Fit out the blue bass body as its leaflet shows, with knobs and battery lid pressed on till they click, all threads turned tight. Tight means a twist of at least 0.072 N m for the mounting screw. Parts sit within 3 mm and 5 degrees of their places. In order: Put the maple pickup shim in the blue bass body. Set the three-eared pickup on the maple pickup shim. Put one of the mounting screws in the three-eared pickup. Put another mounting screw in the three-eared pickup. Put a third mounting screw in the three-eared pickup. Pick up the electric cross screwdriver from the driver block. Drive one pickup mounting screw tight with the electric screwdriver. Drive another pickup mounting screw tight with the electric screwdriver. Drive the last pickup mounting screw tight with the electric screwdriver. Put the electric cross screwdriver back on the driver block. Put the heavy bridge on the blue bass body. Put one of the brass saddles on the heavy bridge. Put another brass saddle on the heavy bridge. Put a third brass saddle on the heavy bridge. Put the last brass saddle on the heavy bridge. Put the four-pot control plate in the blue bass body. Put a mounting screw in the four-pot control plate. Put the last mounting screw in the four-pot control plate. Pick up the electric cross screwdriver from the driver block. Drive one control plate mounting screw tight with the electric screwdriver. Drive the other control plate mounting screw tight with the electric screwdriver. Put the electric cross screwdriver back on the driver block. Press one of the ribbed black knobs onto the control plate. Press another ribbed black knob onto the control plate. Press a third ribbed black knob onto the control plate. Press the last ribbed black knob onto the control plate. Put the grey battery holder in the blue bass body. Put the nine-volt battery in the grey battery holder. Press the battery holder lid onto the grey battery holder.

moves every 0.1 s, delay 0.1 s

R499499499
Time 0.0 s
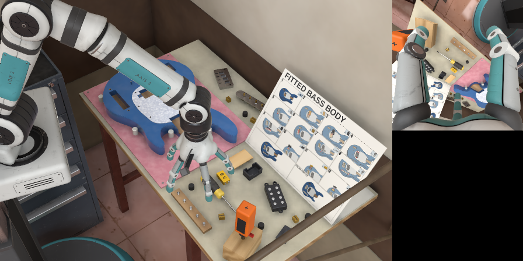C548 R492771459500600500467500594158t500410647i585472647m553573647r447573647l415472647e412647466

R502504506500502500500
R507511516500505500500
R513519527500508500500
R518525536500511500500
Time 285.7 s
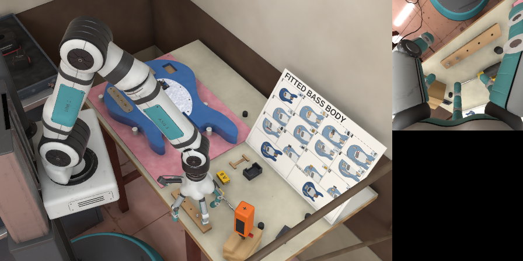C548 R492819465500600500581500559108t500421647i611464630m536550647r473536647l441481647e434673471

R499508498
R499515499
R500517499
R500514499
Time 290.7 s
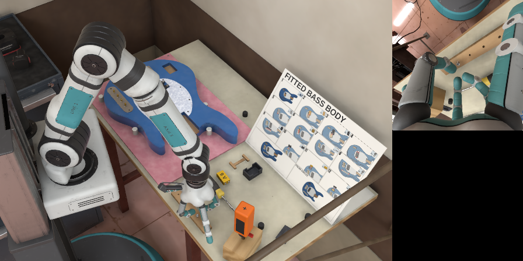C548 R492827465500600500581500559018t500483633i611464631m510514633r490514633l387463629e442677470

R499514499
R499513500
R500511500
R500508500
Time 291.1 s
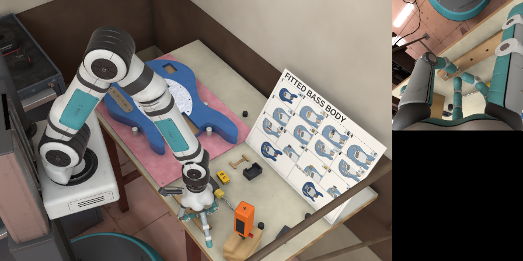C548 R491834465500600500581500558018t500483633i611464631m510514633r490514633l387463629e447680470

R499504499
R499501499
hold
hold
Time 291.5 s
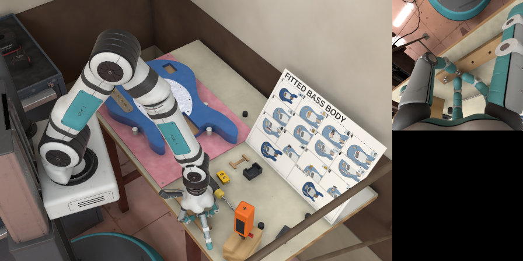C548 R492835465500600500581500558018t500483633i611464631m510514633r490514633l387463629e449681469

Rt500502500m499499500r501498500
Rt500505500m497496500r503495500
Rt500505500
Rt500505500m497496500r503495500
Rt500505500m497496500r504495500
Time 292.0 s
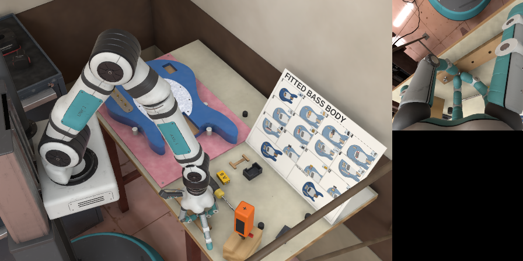C548 R492835465500600500581500558009t500488633i611464631m508510633r493509633l387463629e449681469

Rt500505500m497496500r504495500
Rt500501499r505495501
R499500500t500502497i501500499m498498497r502498497l502501502
Rt500503496i498501502m498498496r502498495l506502505
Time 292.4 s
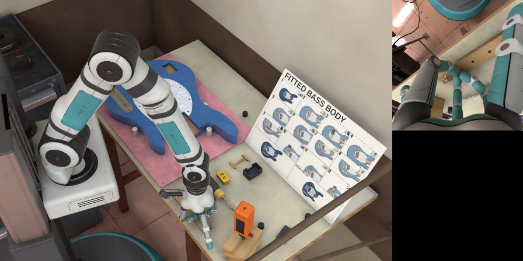C548 R492835465500600500581500558003t500490633i611464631m507508634r495505635l387463629e448680469

Rt500504497i496501503r501500496l506502505
Rt500503498i496501504m499498498l506502505
Ri496501503l506502505
Ri495502504l506502505
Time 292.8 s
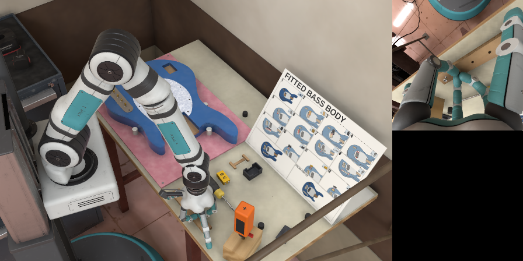C548 R491835465500600500581500558004t500490632i607465635m507509632r495506633l394466635e448681469

Rt500502499m499498499l506502504
hold
R500499499
R500498499
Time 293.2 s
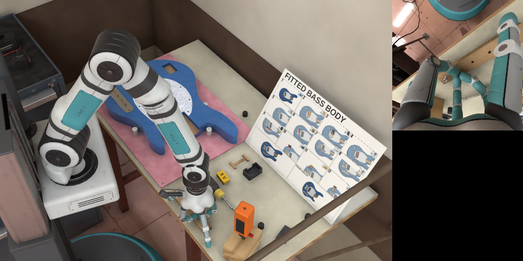C548 R492835465500600500581500558004t500490632i603467638m507509632r494506632l400468639e448681469

R500496499
R499494499l499500500
R499491500
R497487507l499500499
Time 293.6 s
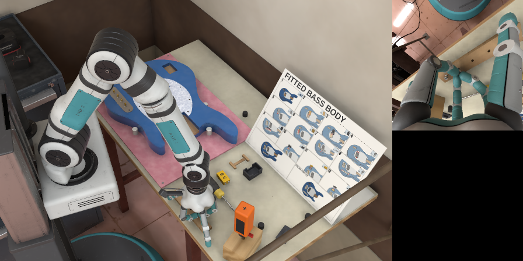C548 R492833465500600500581500558004t500491632i603467638m508509633r494506632l399467639e446679470

R494484517
R488485532
R483487544
R482489550
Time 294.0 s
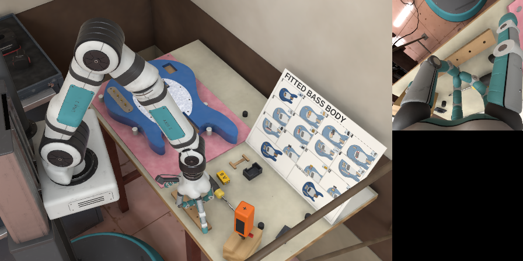C548 R487827478500600499582500558004t500491632i603467638m508509633r494506632l399468638e438675476

R481490551501500500500
R480491551m497498498l501500501
R480491551i499500501l502500502
R478491550
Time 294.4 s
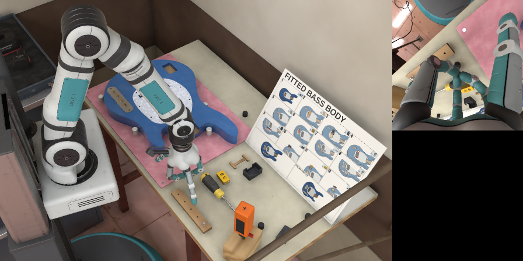C548 R479823500500600499582500558004t500491632i603467638m507509633r494506632l399467639e430673483

R477491549i499500500l503501502
R475491549i502499498
R474490548i502499498
R472490547
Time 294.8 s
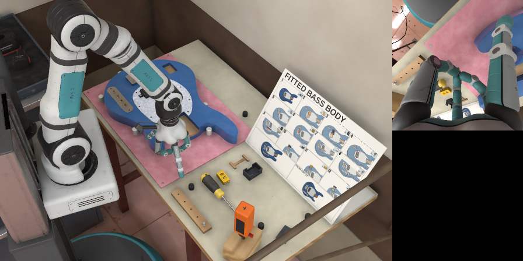C548 R468819522501600499582500558004t500491632i600467640m507509633r494506632l402468641e423671489

R470491546
R468491544
R467490543
R465490542
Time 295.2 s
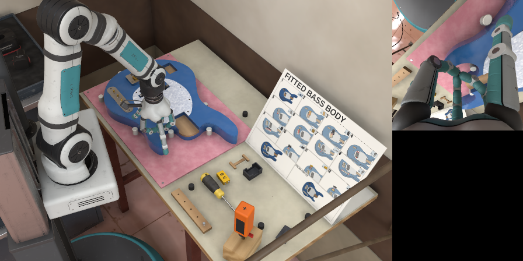C548 R455815542501600499582500558004t500491632i600467640m507509633r494506632l403468641e417671493

R464490542
R464491541
R464493540
R464499539
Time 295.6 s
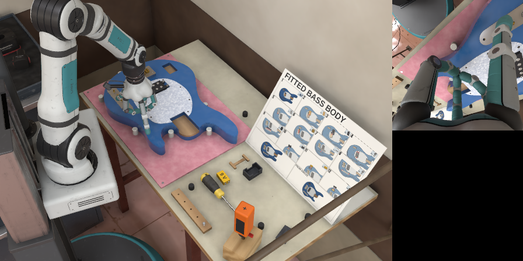C548 R437811562501600500582500558004t500491632i600467640m507509633r494506632l403468641e413672498

R467506536
R479513523
R491517510
R498511502
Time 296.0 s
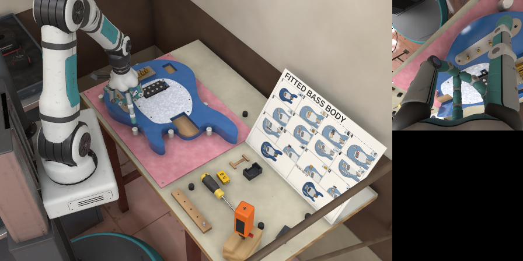C548 R429817571500600499582500558004t500491632i600467640m507509633r494506632l403468641e412675508

R500503500
hold
hold
hold
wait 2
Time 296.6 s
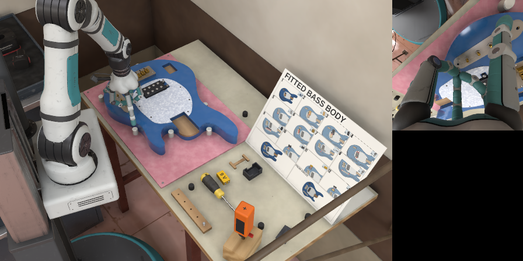C548 R429817571500600500582500558004t500491632i600467640m507509633r494506632l403468641e413676509

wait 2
R501506499
R501512498
R501511499
R501507498
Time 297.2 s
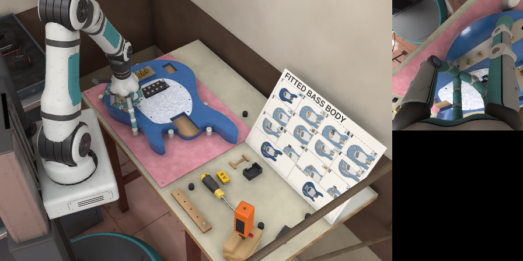C548 R430821571500600500581500558004t500491632i600467640m507509633r494506632l403468641e414677512

R501504499
R500503499
R500503499
R500503499
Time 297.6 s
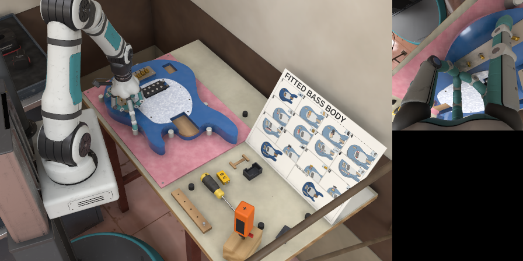C548 R430824571500600500582500558004t500491632i600467640m507509633r494506632l403468641e414678513

Rr502498498
hold
hold
hold
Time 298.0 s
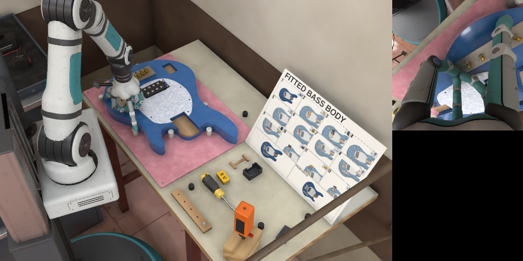C548 R430824571500600500582500558004t500491632i600467640m507509633r494506632l403468641e414678514

Rr503499498
hold
hold
Rt500501499i502499498m499499499r501499499
Rt500500499i501500500m499500500r499500500
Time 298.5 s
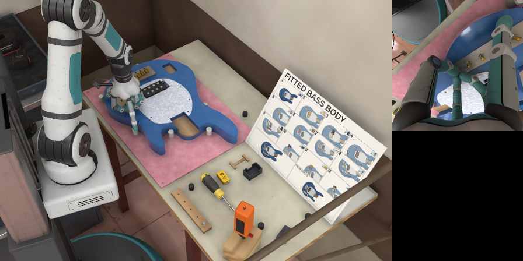C548 R430824571500600500582500558004t500491632i600467640m507509633r494506632l403468641e414678514

Rt500499500m500501500
Rm501501500r500501500
Rt500497501i504499497m502502500r499504500l496499498
Rt500494500i508497494m503505500r497507500l491497494
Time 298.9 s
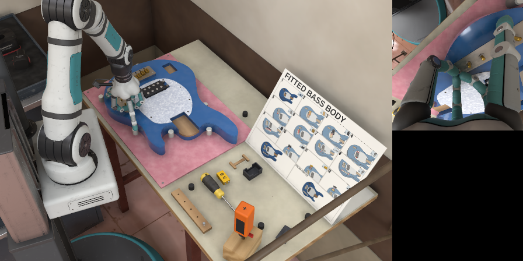C548 R430824571500600500582500558005t500490632i600467640m508510633r493506632l402468641e414678514

Rt500494500i509497493l489496492
Ri508497493m501503500l490497492
Ri506498495r499502500l493498494
hold
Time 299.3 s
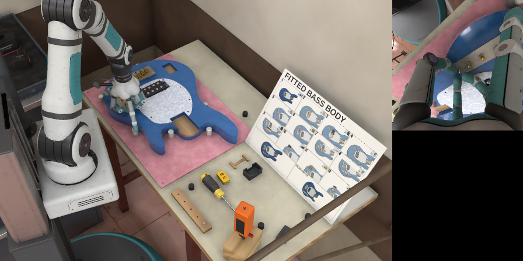C548 R430824571500600500582500558017t500484632i609464632m510514633r490513632l390464632e414678514

Ri503499497r500501500l498499498
hold
Rl499500499
Ri501500499l499500499
hold
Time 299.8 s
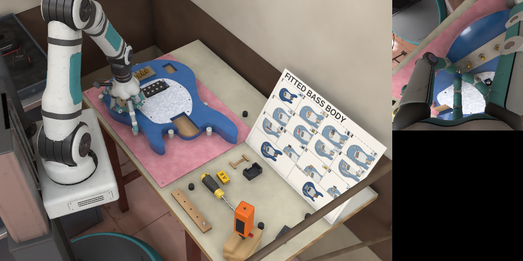C548 R430824571500600500582500558018t500483632i612463630m510514633r490514632l388464630e414678514

R501494497
R504484494
R512481485
R524485471
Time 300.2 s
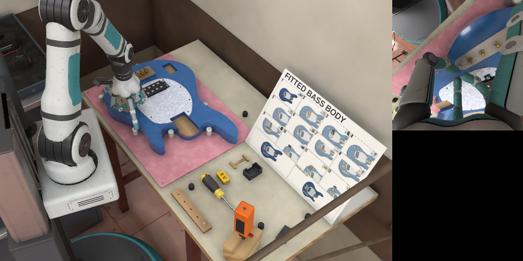C548 R433819568500600500581500558018t500483632i613463629m510514633r490514632l387464629e414675508

R533492462
R536496459
R536499458
R536500457
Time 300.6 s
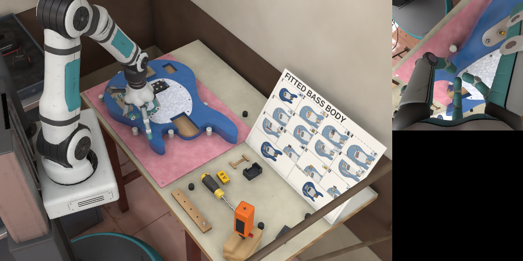C548 R449817549499600501582500558018t500483632i613463629m510514633r490514632l387464629e417672498

R535500457
R534500457
R533501455
R532501454
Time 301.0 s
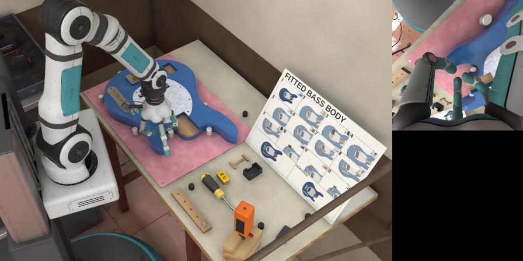C548 R462817532499600501582500558018t500483632i613463629m510514633r490514632l387464629e420671491

R531500453
R530500453
R528500452
R526501451
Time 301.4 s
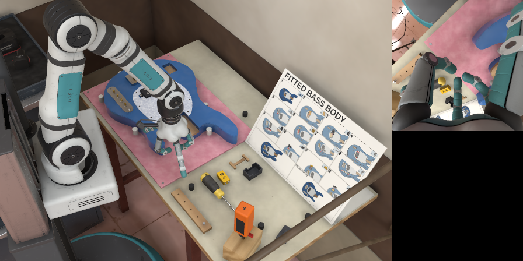C548 R475817512499600501582500558018t500483632i613463629m510514633r490514632l387464629e424671485

R524501450
R523500449
R522500448
R520500448
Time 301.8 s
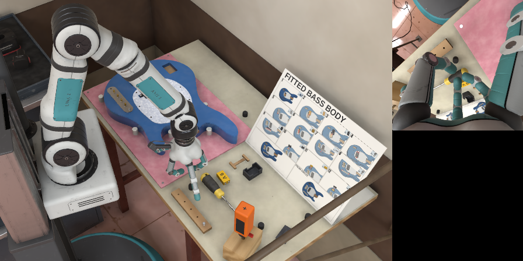C548 R485818490500600501581500558018t500483632i613463629m510514633r490514632l387464629e428672479

R519501447
R519502447
R518506449
R517512452
